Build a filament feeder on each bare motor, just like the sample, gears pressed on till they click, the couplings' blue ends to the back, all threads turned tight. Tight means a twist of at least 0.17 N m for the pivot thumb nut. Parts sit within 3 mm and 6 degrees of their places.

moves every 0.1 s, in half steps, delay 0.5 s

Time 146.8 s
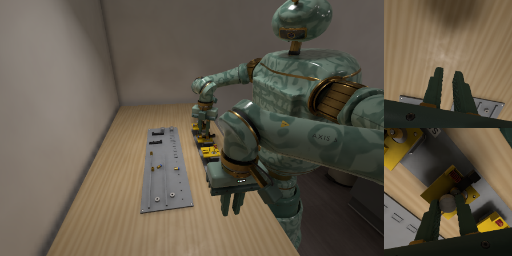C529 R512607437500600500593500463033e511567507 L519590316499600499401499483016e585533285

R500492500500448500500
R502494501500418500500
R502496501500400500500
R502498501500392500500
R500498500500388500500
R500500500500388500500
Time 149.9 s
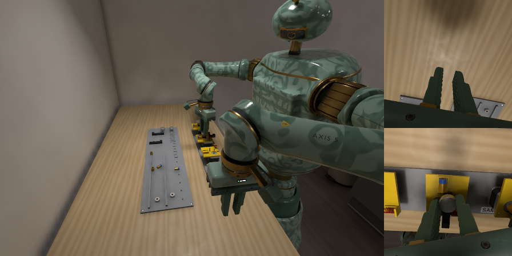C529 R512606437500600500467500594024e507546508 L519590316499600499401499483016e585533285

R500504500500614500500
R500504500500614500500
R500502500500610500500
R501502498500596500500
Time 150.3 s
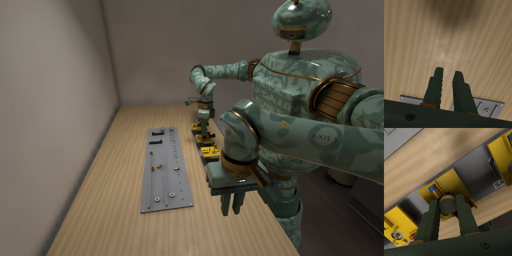C529 R512607437500600500539500592024e508552508 L519590316499600499401499483016e585533285

R500502500500572500500
R502502501500548500500
R502502501500530500500
R502502501500516500500
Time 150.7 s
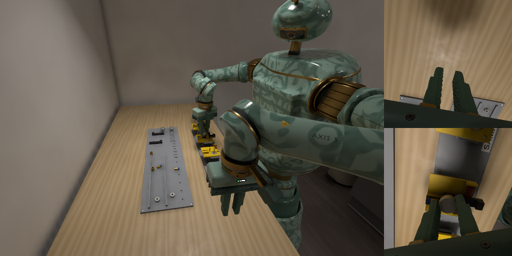C529 R512607437500600500593500538024e509559508 L519590316499600499401499483016e585533285

hold
R502502501501506498500
R502502501501504498500
hold
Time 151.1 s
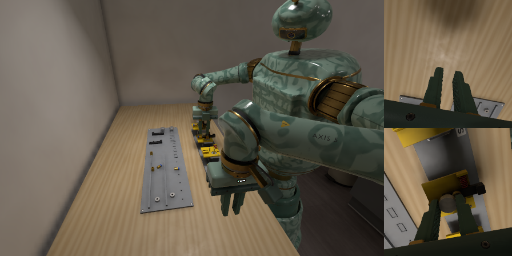C529 R512607437500600500600500502024e510563508 L519590316499600499401499483016e585533285

hold
R502502501500500500510
hold
hold
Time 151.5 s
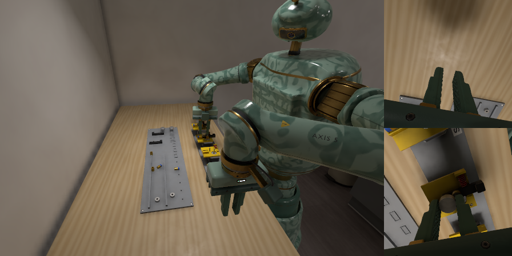C529 R512607437500600500600500498023e510563508 L519590316499600499401499483016e585533285

hold
hold
hold
R500484500
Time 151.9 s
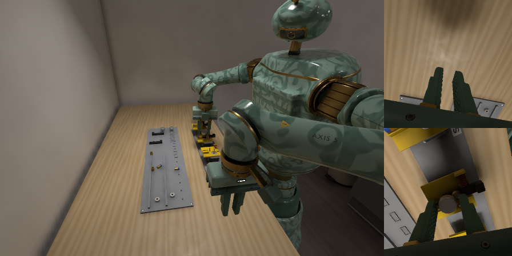C529 R512607437500600500600500498033e510563508 L519590316499600499401499483016e585533285

R497470501500502500489
R483472507500512500500
R462484516500524500500
R432494525500540500500
R410498533500552500500
R398500539500560500500
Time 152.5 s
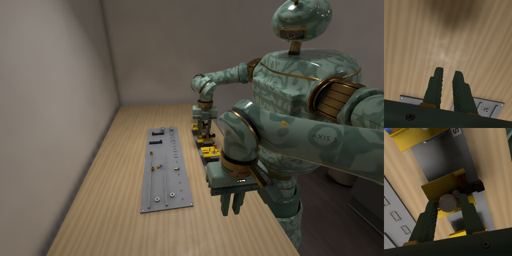C529 R512604437500600500600500497032e509561507 L519590316499600499401499483016e585533285

R392500542500566500500
R390500541501566503500
R390500541501566503500
R390500541501566503500
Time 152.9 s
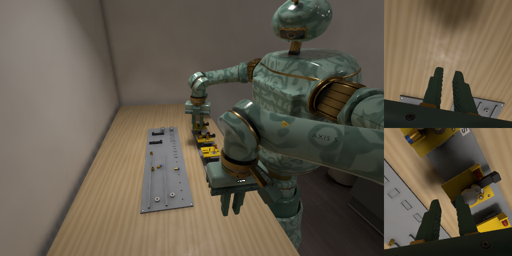C529 R499602442501600500596499472022e511560511 L519590316499600499401499483016e585533285

R390500541501566503500
R391504539501564503500
R394510537501562503500
R413530531501552503500
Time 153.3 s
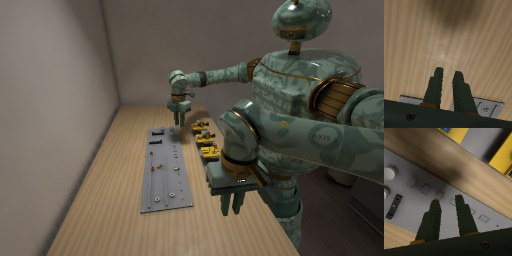C529 R476602451501600500573499431022e511559512 L519590316499600499401499483016e585533285

R436550523501538503500
R466552513501520503500
R484538505501510503500
R496518500
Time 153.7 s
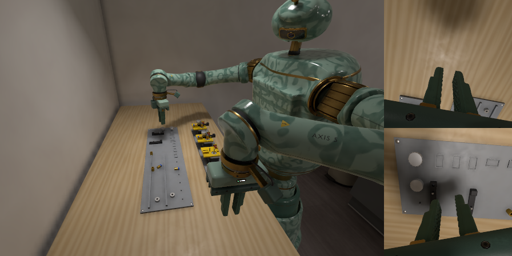C529 R454603459501600500534499406022e508558505 L519590316499600499401499483016e585533285

R500506500
hold
hold
R500510500500498500500
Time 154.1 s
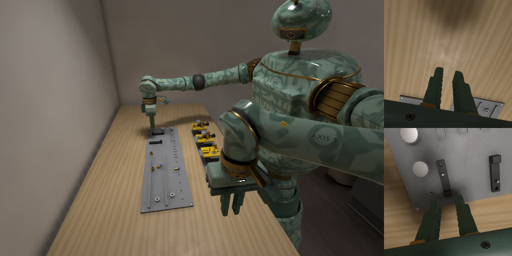C529 R445613463500600500516500401022e507562499 L519590316499600499401499483016e585533285

R500522500
R503530499
R503532499
R502530501
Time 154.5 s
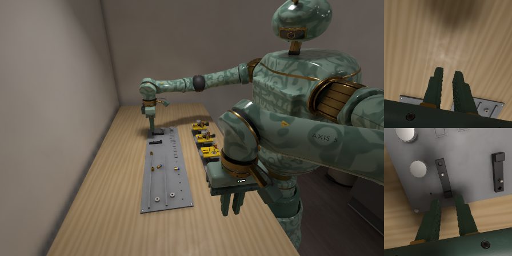C529 R445614463500600500516500401022e507562499 L519590316499600499401499483016e585533285

R500524500
R500516500
R500510500
hold
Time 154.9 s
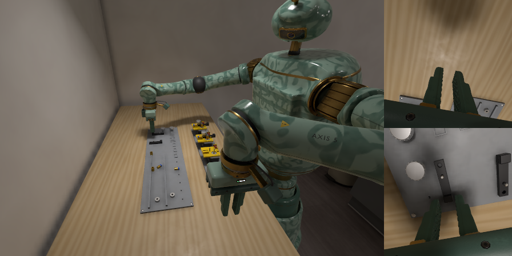C529 R445619463500600500516500401022e508565498 L519590316499600499401499483016e585533285

hold
R502498501500500500478
hold
hold
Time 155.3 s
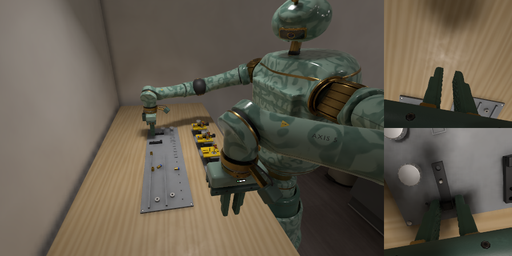C529 R445623463500600500516500401022e508567497 L519590316499600499401499483016e585533285

R500500500
hold
hold
R500482500
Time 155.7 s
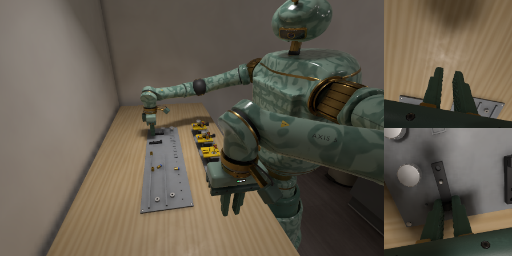C529 R445624463500600500516500401013e508567497 L519590316499600499401499483016e585533285

R503460499
R504426497500496500500
R510406494500488500500
R532412483500468500500
R555434468498444499500
R583462451499416497500
R604486437501394498500
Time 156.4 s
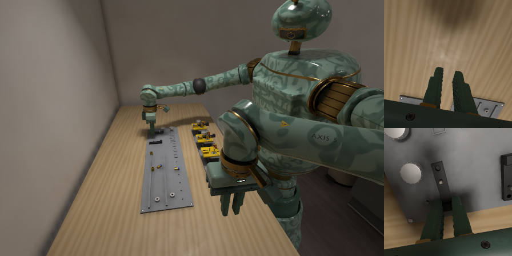C529 R445618463500600500517500401013e507563499 L519590316499600499401499483016e585533285

R616498431501382498500
R620500428499378497500
R620500428499376497500
R620500428499378497500
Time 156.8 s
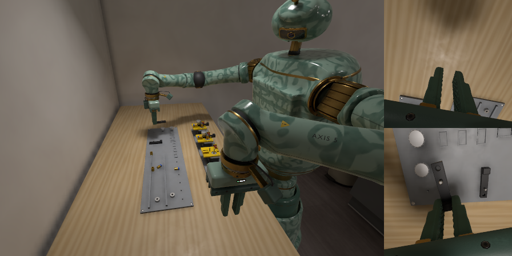C529 R453602458499600499544500410013e507557505 L519590316499600499401499483016e585533285

R620500428499376497500
R617500429498378499500e487496457
R619500430498376499500
R619500430498378499500
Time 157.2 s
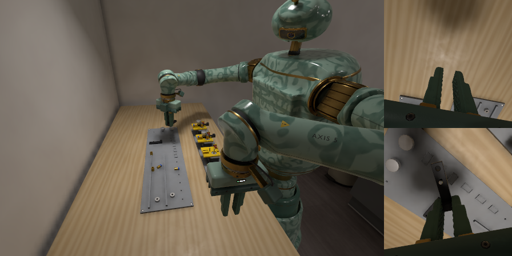C529 R476601443499600500596501472013e508555507 L519590316499600499401499483016e585533285

R615500430501382498500
R610500434498388499500
R594502443498404499500
R569508460498430499500
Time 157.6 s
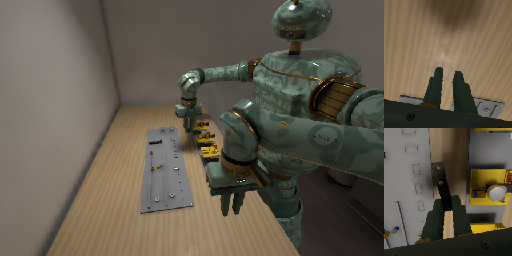C529 R500601428500600499583501556013e505553498 L519590316499600499401499483016e585533285

R540516476498458499500
R517522489498482499500
R505516498
R502506501500500500500
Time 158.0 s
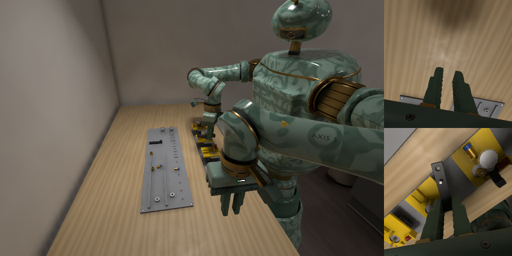C529 R522602414500600500516500599013e502550481 L519590316499600499401499483016e585533285

hold
hold
hold
hold
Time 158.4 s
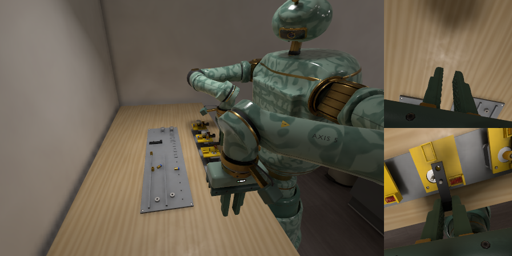C529 R529605410501600499489501599013e503551477 L519590316499600499401499483016e585533285

R500500500
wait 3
R500504500
R500510500
R500512500
R500512500
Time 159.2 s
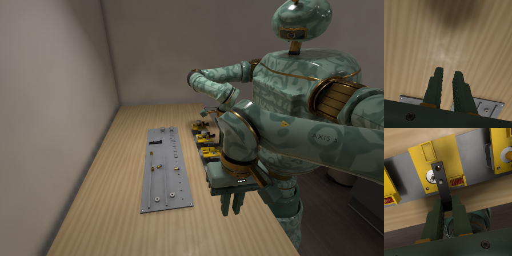C529 R529606410500600499490501599013e503551477 L519590316499600499401499483016e585533285

R502512501
R502512501
R500510504500494500500
R499508506500490500500
R500506504500492500500
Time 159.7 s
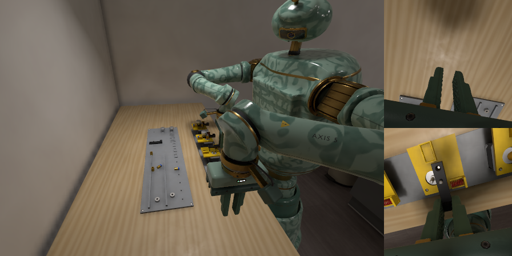C529 R529608410500600499490501599013e503553477 L519590316499600499401499483016e585533285

R502506501
R502506501
R500506500
hold
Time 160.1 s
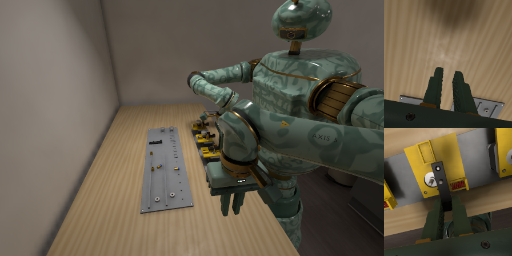C529 R529610410500600500487500599013e503554477 L519590316499600499401499483016e585533285

hold
hold
R502500501500500500510
R502500501500500500509
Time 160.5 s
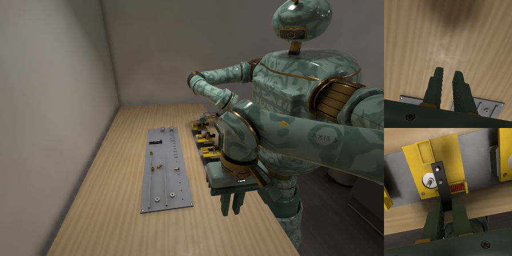C529 R529612411501600500485500599013e503554477 L519590316499600499401499483016e585533285

hold
hold
hold
hold
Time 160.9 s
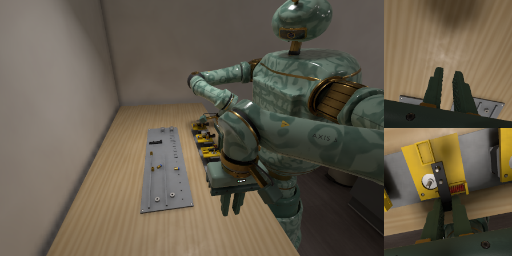C529 R529612411500600500485500599023e503554477 L519590316499600499401499483016e585533285

R500482500
R500466500
R497464501
R491474504
R472486514
R448494525
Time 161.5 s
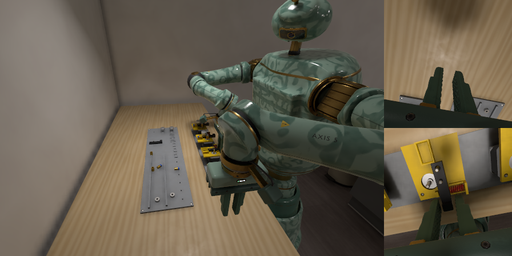C529 R529611411501600500485500599022e503554477 L519590316499600499401499483016e585533285

R419498536
R401500545
R391500548
R389500547
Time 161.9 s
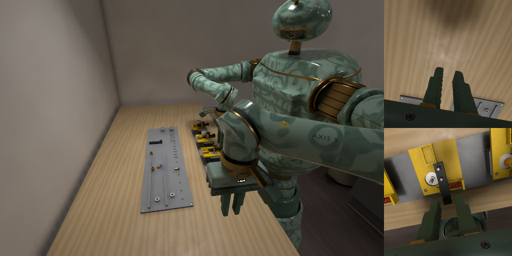C529 R527605412501600500485501599022e502550479 L519590316499600499401499483016e585533285

R389500547
R391500548
R390498550
R391498548
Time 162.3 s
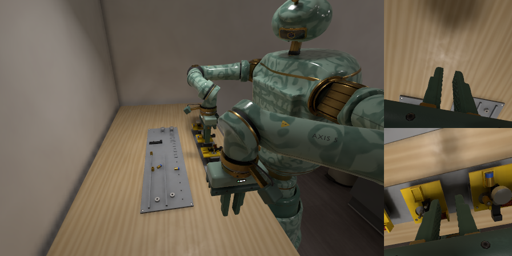C529 R508605420501600499485501599022e503547492 L519590316499600499401499483016e585533285

R391500548
R397504545
R415518536
R436534527
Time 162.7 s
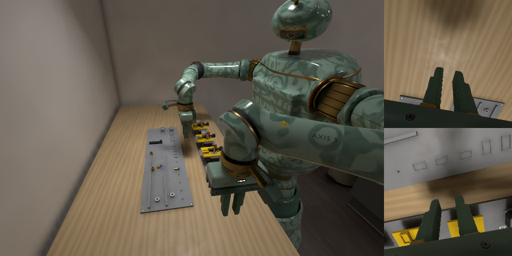C529 R485605431501600499485501599022e504544499 L519590316499600499401499483016e585533285

R465540515
R488534505
R498518499
hold
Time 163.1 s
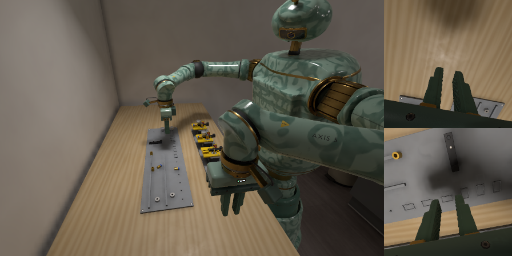C529 R463607440501600499485501599022e504544499 L519590316499600499401499483016e585533285

hold
R503500499
hold
hold
